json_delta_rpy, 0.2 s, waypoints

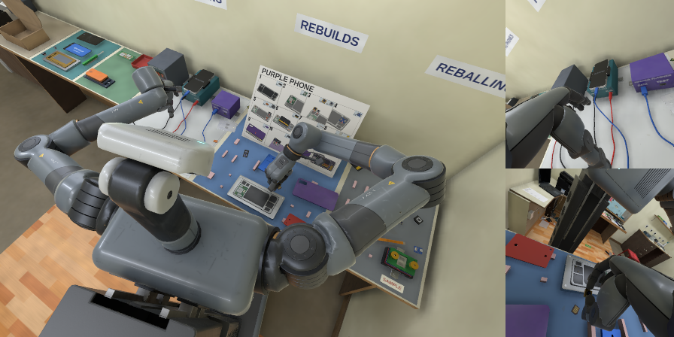R 396 -126 48, -1 -1 -100, -79 62 0, 2, tips 17 32 107, 25 58 109, 6 44 66, -13 41 58. L 580 360 142, -1 0 -100, -93 -37 1, 96, tips 17 13 122, 29 -106 123, 6 -107 125, -18 -107 121. Base. Camera -36 -150 843, 51 14 -85, 28 -96 1

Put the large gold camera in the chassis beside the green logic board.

{"right": {"position": {"x": -10.6, "y": 53.7, "z": -6.1}, "rotation": {"roll": 0.0, "pitch": 0.0, "yaw": 7.5}, "grip": 0.00, "thumb": {"thumb_x": 1.0, "thumb_y": 4.0, "thumb_z": -1.0}, "index": {"index_x": 0.1, "index_y": -3.2, "index_z": -1.5}, "middle": {"middle_x": 0.0, "middle_y": 0.0, "middle_z": -0.1}, "ring": {"ring_x": 0.0, "ring_y": 1.0, "ring_z": -1.0}}, "left": {"position": {"x": 0.0, "y": -0.1, "z": -0.2}, "rotation": {"roll": -0.1, "pitch": 0.0, "yaw": 0.0}}}
